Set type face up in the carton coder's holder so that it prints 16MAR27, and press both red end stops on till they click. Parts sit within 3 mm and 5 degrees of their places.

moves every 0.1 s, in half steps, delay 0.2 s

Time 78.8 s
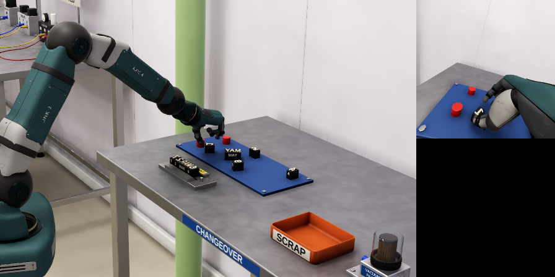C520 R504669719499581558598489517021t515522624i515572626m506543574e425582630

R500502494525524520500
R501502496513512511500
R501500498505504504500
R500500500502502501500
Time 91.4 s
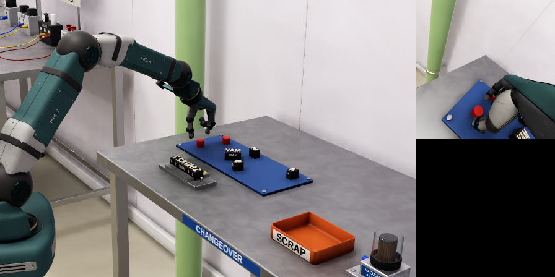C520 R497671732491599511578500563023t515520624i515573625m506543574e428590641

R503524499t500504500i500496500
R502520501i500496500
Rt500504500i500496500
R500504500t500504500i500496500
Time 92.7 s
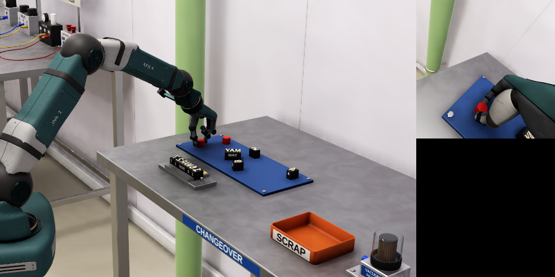C520 R498676732491599511578500563010t515529624i515564625m507543573e429591642

Rm500500497
R500498500t501511497i501489497m500500497
R500488500t501515496i502486496m500500497
R499476497i502485496m500500497
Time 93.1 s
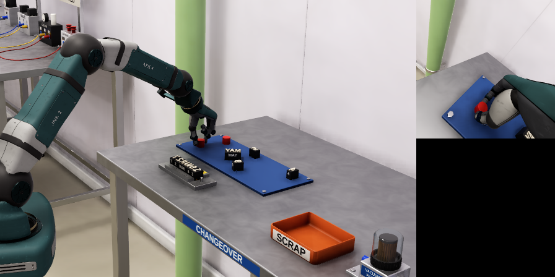C520 R498676732491599511578500563009t515530624i515564625m507544569e429591642

R498456495m500500497
R494444487i503485495m500500497
R482446468
R470460444500502500500m500501498
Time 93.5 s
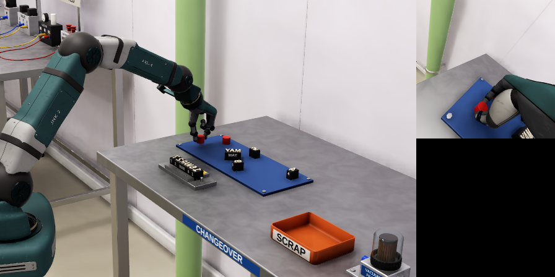C520 R497669731491599511578500563008t515530624i515563625m507544565e427589640

R459476422
R451492409498502499500
R449504402498504499500
R449510402
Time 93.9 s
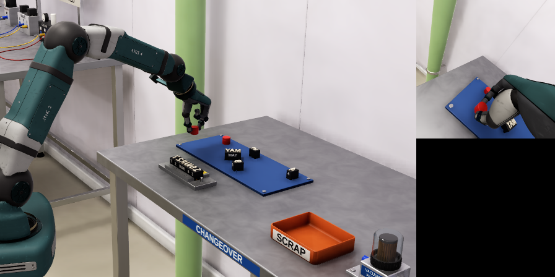C520 R489662717492599512579499562009t515530624i516563625m507545563e419579628

R454516412497504501500
R460520425
R474520450497502501500
R487514472
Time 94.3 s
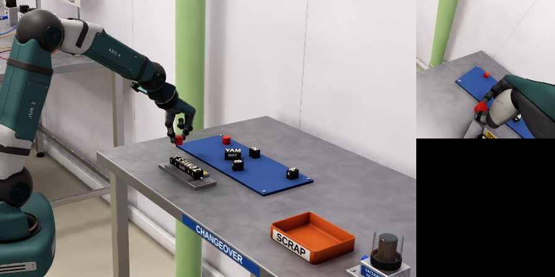C520 R479665699493599512580499560009t515530624i516563625m507545563e409573616

R497506490
hold
hold
hold
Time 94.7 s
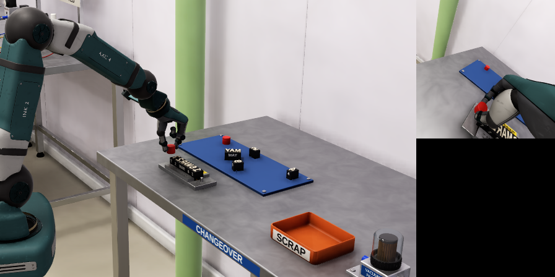C520 R478667695492599511581500559009t515530624i516563625m507545563e407572614

hold
R500502500501498498500
R500506500501496496500
R498510499501496496500t502515495i501486495
R501512498
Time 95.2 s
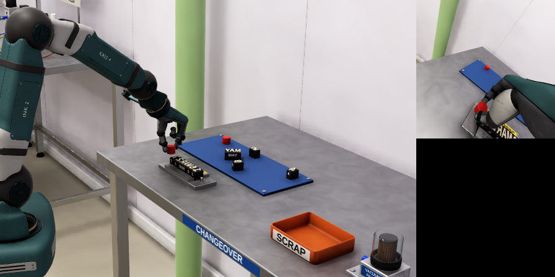C520 R478667695494599511580499560009t515530624i516563625m507545563e407572614

R501510496501500498500
R505508493
R505506491500502500500
R505506491
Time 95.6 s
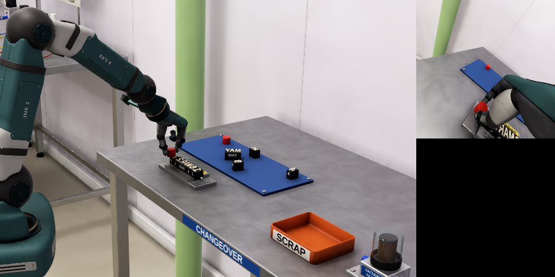C520 R478669695495599511580497561009t516530624i515563625m507545563e408572614

R504506495
R503506497
R501508498
R500510500
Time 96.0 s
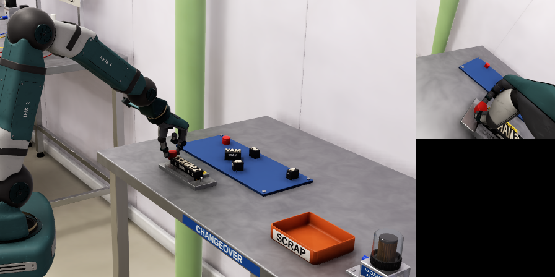C520 R479671693495599511580497560009t516530624i515563625m507545563e408572614

R500510500
R500510500
R500510500
R500512500
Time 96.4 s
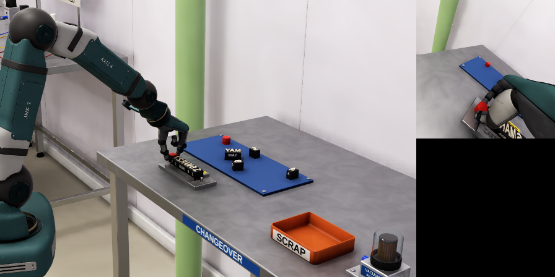C520 R479673693495599511580497560009t516530624i515563625m507545563e409573615

R500512500500500500500
R501510498
hold
hold
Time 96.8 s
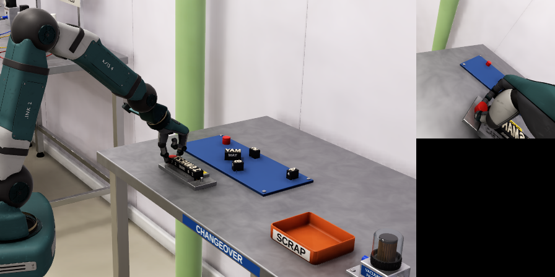C520 R479674693495599511580497560009t516530624i515563625m507545563e410573616

R500502500
R500498500
R500498500
R500496500
Rt500515496
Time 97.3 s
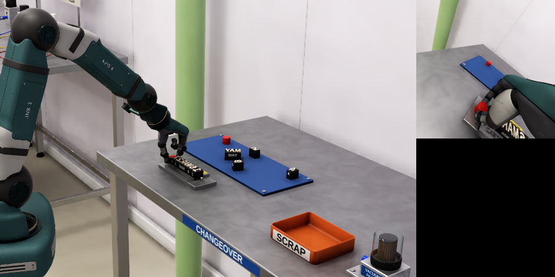C520 R479674694495599511580497560009t516530624i515563625m507545563e410573616

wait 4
R501496498t500510497i502490497
Rt500502500i500498500
R500494500t500498500i500502500
R500492500t500496500i500503500
R500488500t500493500i500506500m500500501
R500480500t500488500i500512500m500500504
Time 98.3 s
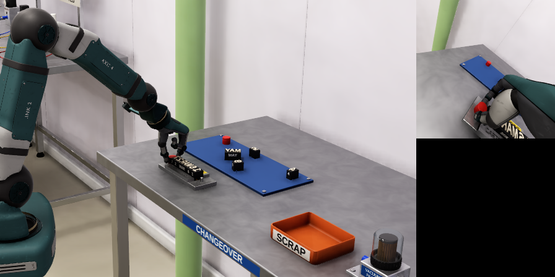C520 R479673694495599511580497560012t516528624i515565625m507545563e409573615

R506464507t500491500i500510500m500500506
R513452518498498499500m500500506
R530462539497492497500m499500506
R547480563495488496500m499499505
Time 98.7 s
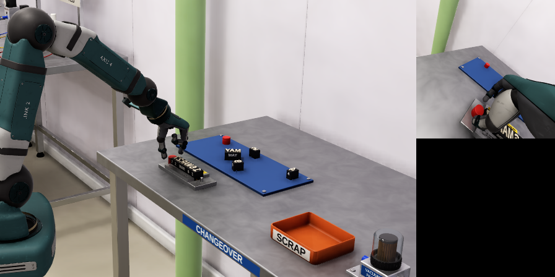C520 R480666695495599511580497560028t516518624i515576625m507544569e408572614

R563494582493486495500
R569498590491486495500m500499502
R570500591494486493500m500500501
R570504591494486493500
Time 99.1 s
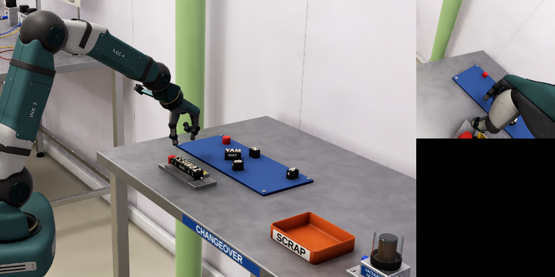C520 R490664707497600506575498566028t516517624i515577625m506543573e418578626

R572510593494484493500
R570516593494484493500
R564520584494486493500
R555520570496488494500
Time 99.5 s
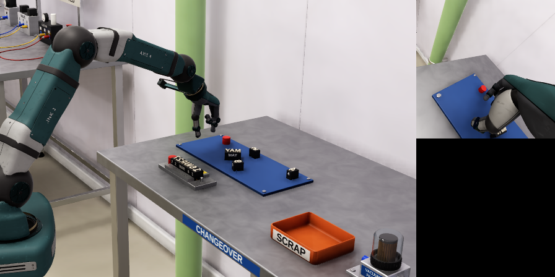C520 R507665728501600499566500575028t516517624i515577625m506543574e432592641

R537516548
R520510527501496496500
R507504509
hold
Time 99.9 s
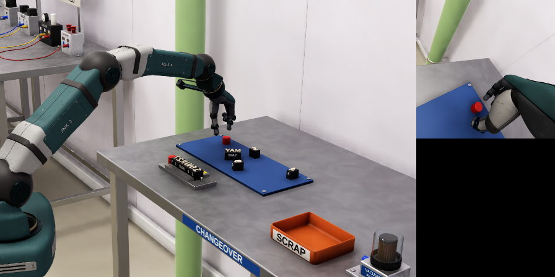C520 R515669739503600496562501578028t516517624i515577625m506543574e439605650

R500500500500500500500
hold
hold
hold
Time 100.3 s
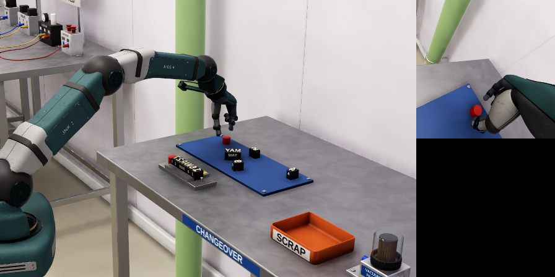C520 R515669739504600497562500579028t516517624i515577625m506543574e440606650

R504506500t500505500i500496500
R506514500
R506524500i500496500
R504528500t500504500i500496500
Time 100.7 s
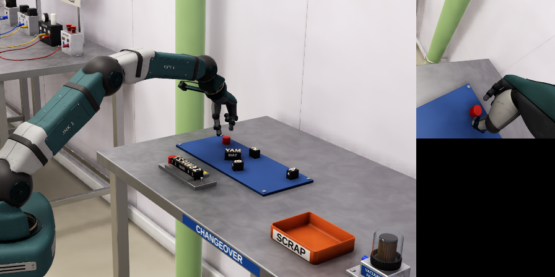C520 R516671739504600497562500579023t516521624i515574625m506543574e440607651

R503524499i500496500
R503518499t499503500i499496500
R500510500t499504500i499496500
Ri500496500
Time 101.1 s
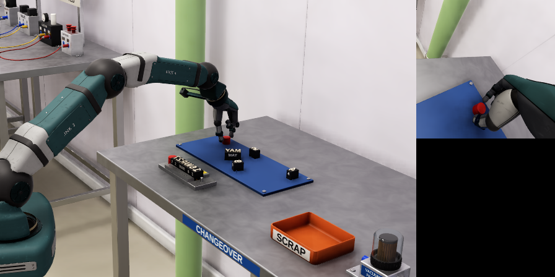C520 R517675739504600496562500579018t515524624i515570625m506543574e441608651

Rt500504500i500495500
Rt500504500i500495500
Rt500504500i500495500
Rt500504500i500495500
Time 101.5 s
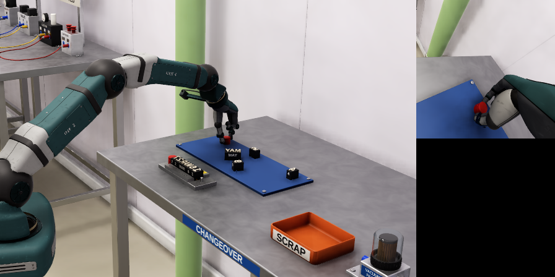C520 R517676739504600496562500579012t515528624i515566625m506543574e441608651

Rt500502499i500497499
Rt500506498i501493498m500500498
Rt501509497i502491497m500500497
hold
Rt501510498i501491498m500500497
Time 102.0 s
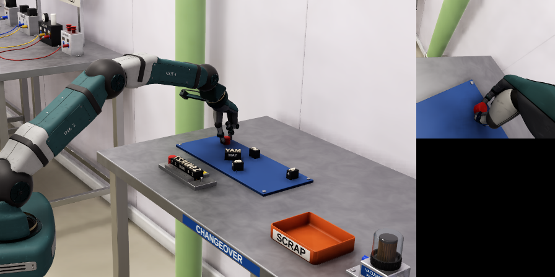C520 R517675739504600496562500579010t515529624i515563625m506544572e441608651

Rm500500497
R500498500t501511498i501489497m500500497
R500490500t501514496i502485495m500500497
R501476498t501515496m500500497
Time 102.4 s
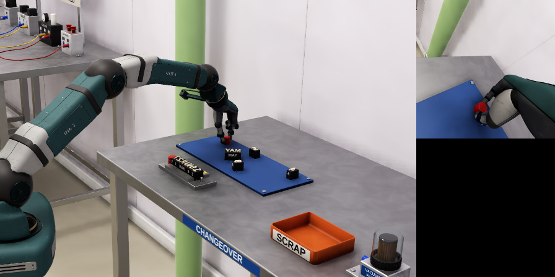C520 R517675739504600496562500579009t515530624i515563626m506544569e441608651

R498454493500502500500t502516495i503484495m500500497
R497440484m500500497
R491442460500504500500t501516495m500500497
R486456435500506500500m500501498
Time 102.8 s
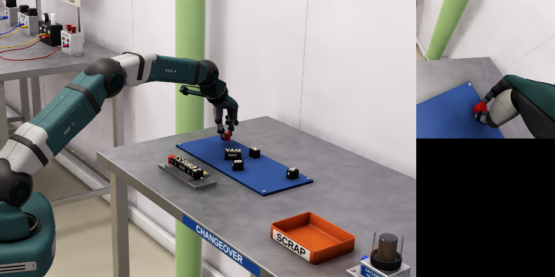C520 R517669738504600497562500578009t515530624i516563625m506544566e440605650

R483474410500508500500
R479488396499510502500
R478498389497510501500
R479500387497510501500
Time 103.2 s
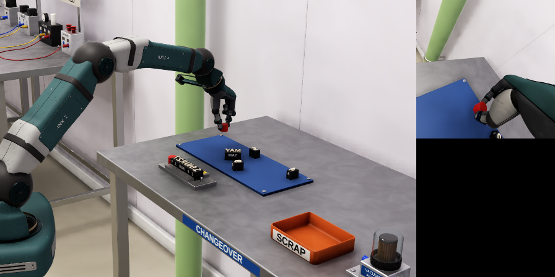C520 R514661724504600497566499575009t515530624i516563626m506545563e433591638

R479500387497512501500
R481500386499514502500
R481504386499514502500
R481510386497514503500
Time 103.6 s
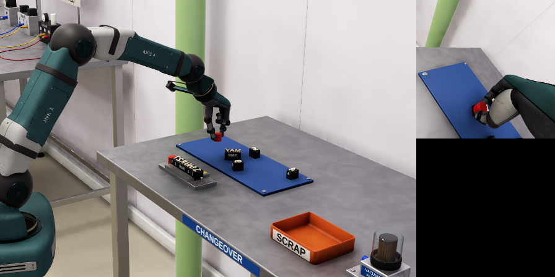C520 R508661699504600497572500569009t515530624i516563626m506545563e424579624

R481516386497516503500
R480518388499516502500
R483518397499516502500
R486516413497514501500
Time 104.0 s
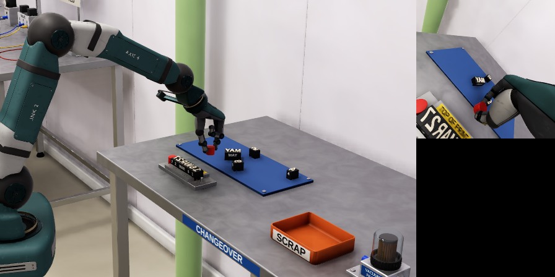C520 R503664679502600496579501562009t515530624i516563626m506545563e415573613

R492514441497510501500
R498508465
hold
R502500494t503516495m500500499
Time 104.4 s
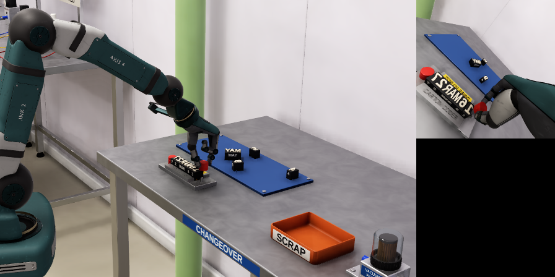C520 R500667664502600496583501555009t515530624i516563626m506545563e410572608

hold
hold
hold
R500502500
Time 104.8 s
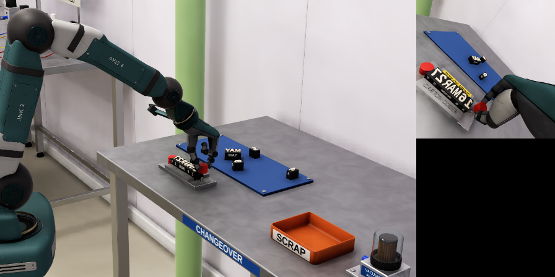C520 R500667663501600495584502555009t516530624i516563626m506545563e410572608

R498506499501500498500
R496508499501500496500
R497510501
R497510503
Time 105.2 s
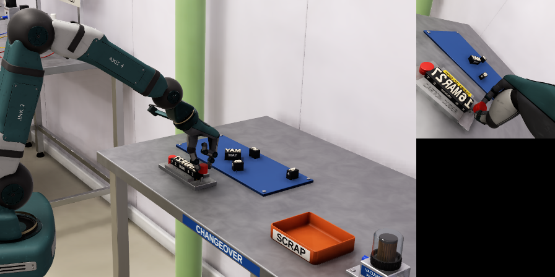C520 R500668663502600495583501555009t517530624i516563626m506545562e410572608

R496512505500498500500t501515495i502483494
R497510503
R499508502
R499508502
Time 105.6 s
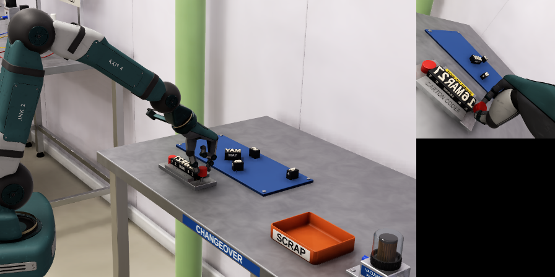C520 R499670664503600496583500556009t517530624i515563625m506545562e410572609

R500508500
R500510500
R500510500
R500512500
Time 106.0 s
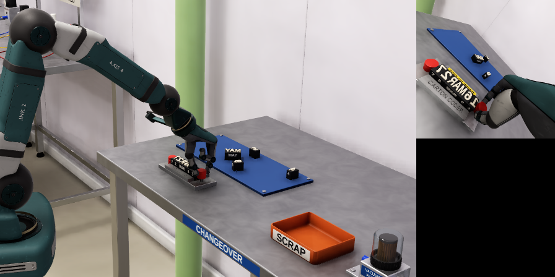C520 R499672664503600496583500556009t517530624i515563625m506545562e411572609

R500510500
R500510500t500516496
R500510500
R498510499
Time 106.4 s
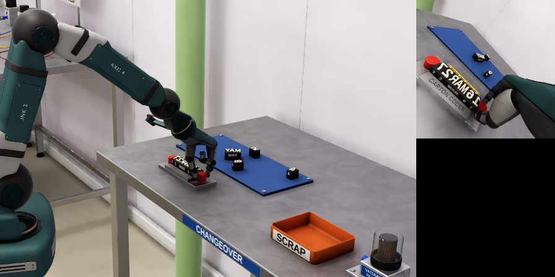C520 R499674664503600496583500556009t517530624i515563625m506545562e412572610

hold
hold
R501504498
R501500498
R501498498
